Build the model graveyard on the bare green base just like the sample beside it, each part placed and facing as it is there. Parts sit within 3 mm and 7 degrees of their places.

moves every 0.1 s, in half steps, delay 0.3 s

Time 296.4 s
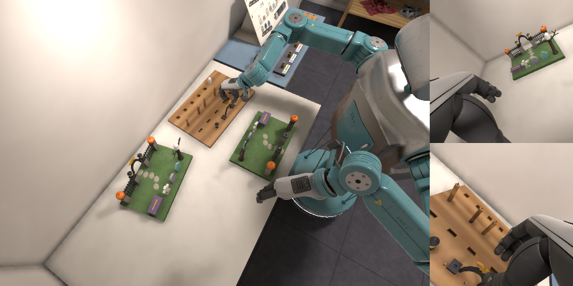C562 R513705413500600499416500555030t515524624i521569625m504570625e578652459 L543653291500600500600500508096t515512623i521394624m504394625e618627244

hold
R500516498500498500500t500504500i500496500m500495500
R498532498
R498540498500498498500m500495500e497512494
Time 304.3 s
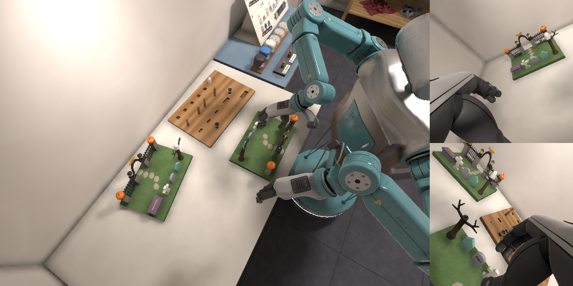C562 R545685370502600500402502521044t515517625i521576625m504576625e576624436 L543654291500600500600500508096t515512623i521394624m504394625e618627244

R406518543500478502500
R408524543498478502500
R410530543498478502500
R414540540500478502500
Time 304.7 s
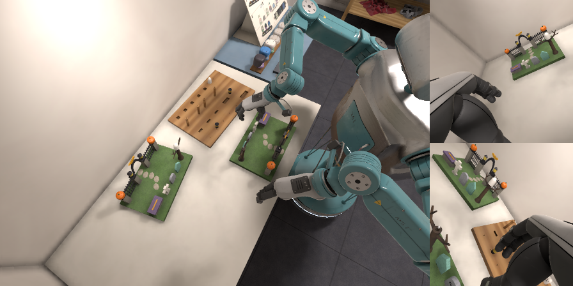C562 R528687378501600501400501507044t515517625i521576625m504576625e576629445 L543654291500600500600500508096t515512623i521394624m504394625e618627244

R420550538500480502500
R433560530498482502500e492540503
R445566525498484502500
R460574517500484502500
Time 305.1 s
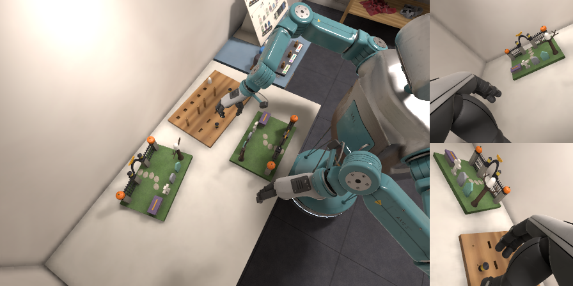C562 R508697388501600501400501490044t515517625i521576625m504576625e575638449 L543653291500600500600500508096t515512623i521394624m504394625e618627244

R471578511500486502500
R485564506498488502500
R494544503
R498522502500496500500
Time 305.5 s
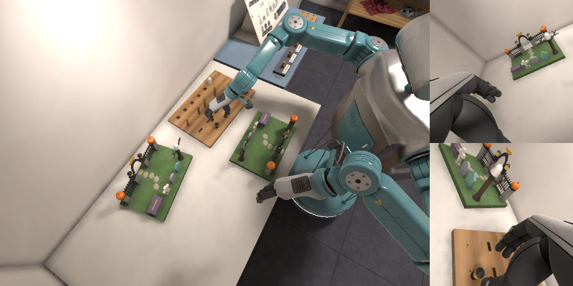C562 R500712392500600500402500479044t515517625i521576625m504576625e573648449 L543654291500600500600500508096t515512623i521394624m504394625e618627244

hold
R500500500500500500500
hold
hold
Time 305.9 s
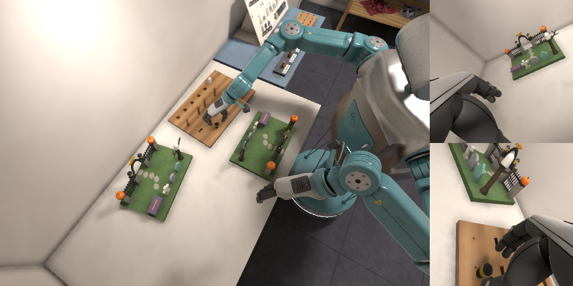C562 R499716392500600500403500476044t515517625i521576625m504576625e573651448 L543654291500600500600500508096t515512623i521394624m504394625e618627244

R502514500t500504500i500497500m500497500
R502530502t500506500i500495500m500495500e498508496
R502538502t500506500m500495500
R500532502500502500500t500505500i500495500m500495500
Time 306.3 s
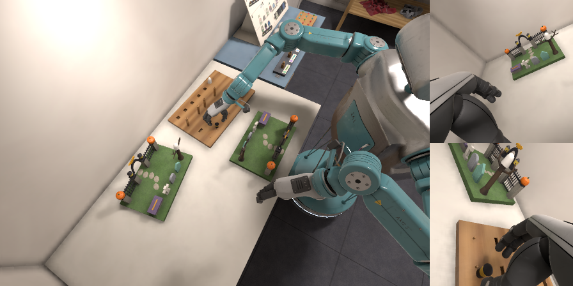C562 R499718392500600500403500477041t515519625i521575625m504574625e573652449 L543653291500600500600500508096t515512623i521394624m504394625e618627244

R500524500t500505500i500495500m500495500
R500514500t500505500i500495500m500495500
Rt500505500i500495500m500495500
Rt499505500i500495500m500495500
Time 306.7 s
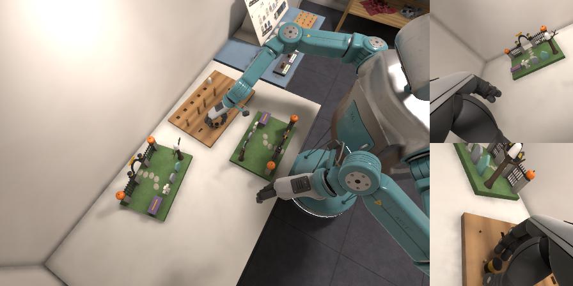C562 R499724392500600500403500478029t516525625i521569625m504569625e573654448 L543653291500600500600500508096t515512623i521394624m504394625e618627244

Rt499505500i500495500m500495500
Rt500505500i500495500m500495500
Rt500506500i500495500m500495500
Rt500506500i500495500m500495500
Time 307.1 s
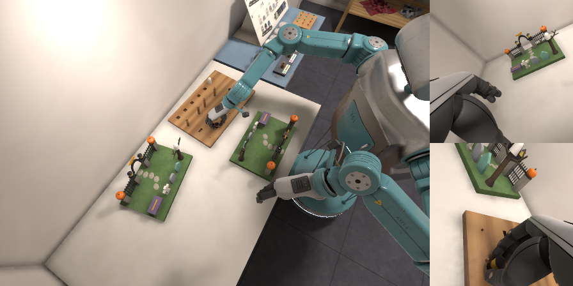C562 R500725392500600500403500478015t515531625i521562625m504561626e573655447 L543653291500600500600500508096t515512623i521394624m504394625e618627244

Rt500501500i500499500m500494500
Rt500504498i499498499m500499499
Rt501509497i499495498m500499498
hold
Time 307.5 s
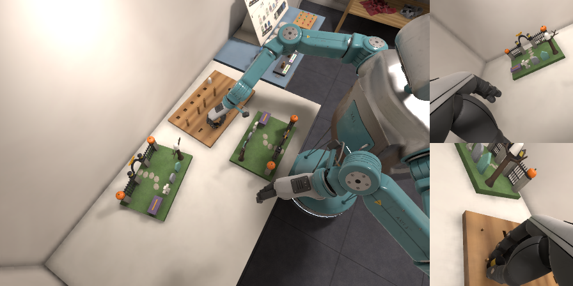C562 R500725392500600500403500478010t515533625i522559626m504557626e573655447 L543653291500600500600500508096t515512623i521394624m504394625e618627244

Rm500498499
hold
hold
R500482500t500508498
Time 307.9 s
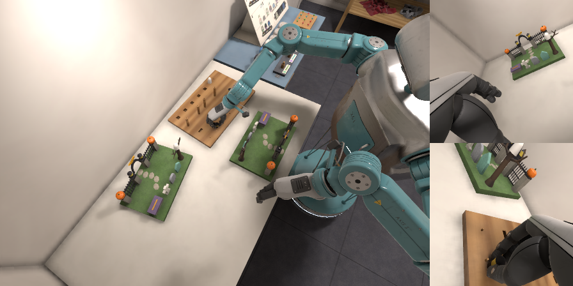C562 R500725392500600500403500478008t515535625i521559625m504558625e573655447 L543654291500600500600500508096t515512623i521394624m504394625e618627244

R500460500
R503432496i500494498
R511416491m500497499e505452507
R524412483
R539420475t501509497
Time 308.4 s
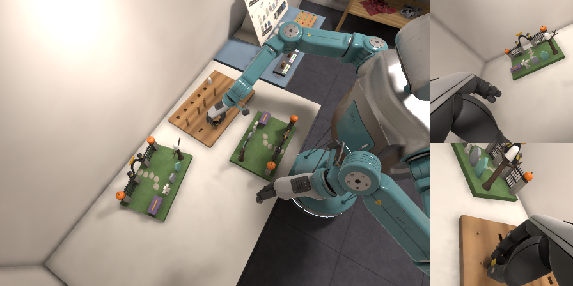C562 R500717392500600500403500478008t515535625i521559625m504558625e573651449 L543654291500600500600500508096t515512623i521394624m504394625e618627244

R554432465
R567440458
R578450448t501509497i499494498e508460497
R586458443e507456489
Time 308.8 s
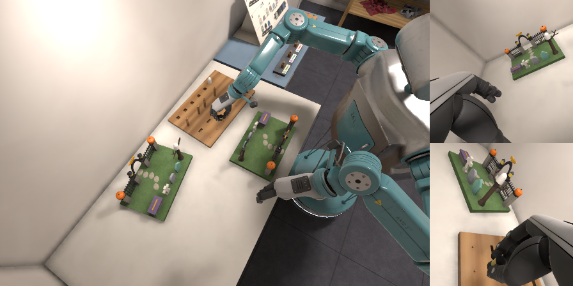C562 R507700387499600500403499478008t515535624i522559625m504558625e575641451 L543654291500600500600500508096t515512623i521394624m504394625e618627244

R592468441
R592478441
R592484441
R593486439
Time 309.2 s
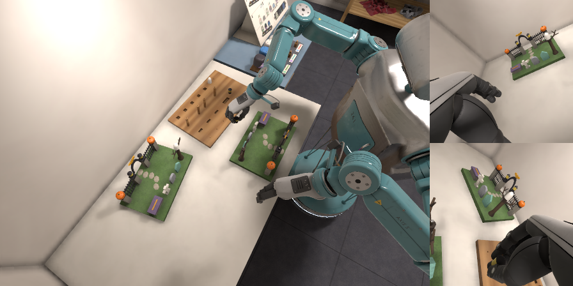C562 R525691376499600500403499478008t515536624i521559625m504558625e576633449 L543654291500600500600500508096t515512623i521394624m504394625e618627244

R595492438e498470450
R593496439e497472442
R592502443e497480438
R582510448
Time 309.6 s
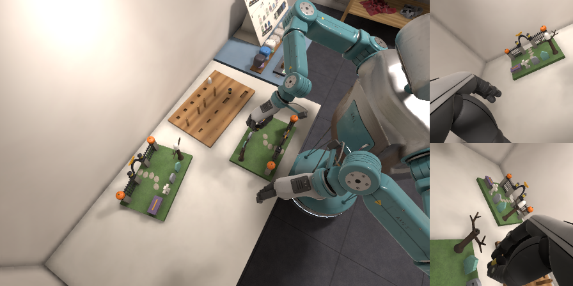C562 R545688363499600500403499478008t515536624i521559625m504558625e576628441 L543653291500600500600500508096t515512623i521394624m504394625e618627244

R558526463
R532544478
R513550492
R504544498
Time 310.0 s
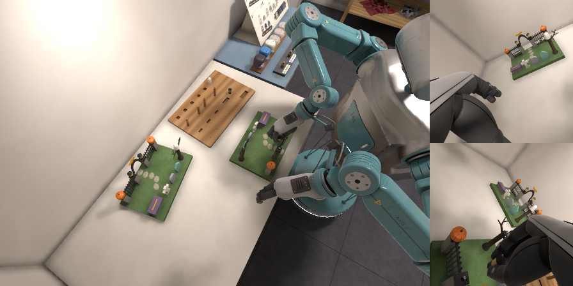C562 R562692352499600500403499478008t515536624i521559625m504558625e575626429 L543654291500600500600500508096t515512623i521394624m504394625e618627244

R500526500
hold
hold
hold
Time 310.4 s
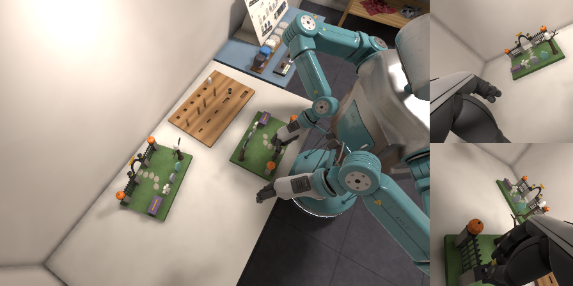C562 R563699351500600500403500478008t515536624i521559625m504558625e573631426 L543654291500600500600500508096t515512623i521394624m504394625e618627244

R500500500500500502500
R502502502499500506500
R504506502499500506500
R502510502
R500512500
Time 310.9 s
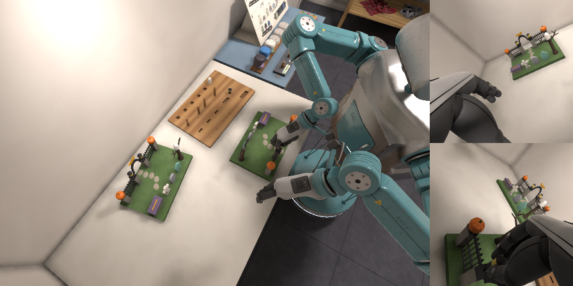C562 R563699351498600500403498478008t515536624i521559625m504558625e573631426 L543654291500600500600500508096t515512623i521394624m504394625e618627244

R500510500
R500510500
R500510500e500500498
R500512500e500502496
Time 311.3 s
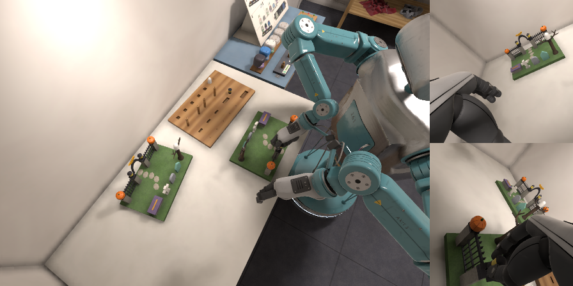C562 R564701351497600500403497478008t515536624i521559625m504558625e572632425 L543654291500600500600500508096t515512623i521394624m504394625e618627244

R500510500e500502496
R500510500
hold
hold
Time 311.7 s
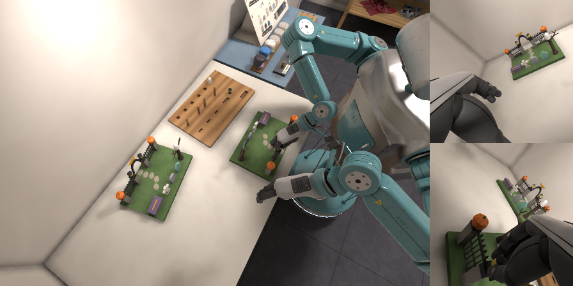C562 R564704351497600500403497478008t515536624i521559625m504558625e572632425 L543654291500600500600500508096t515512623i521394624m504394625e618627244

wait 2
Rt500504499i500497499m500498499
R500500500t500500501i500499500m500499500
Rt500499500i500501500m500501500
Rt500499500i500502500m500502500
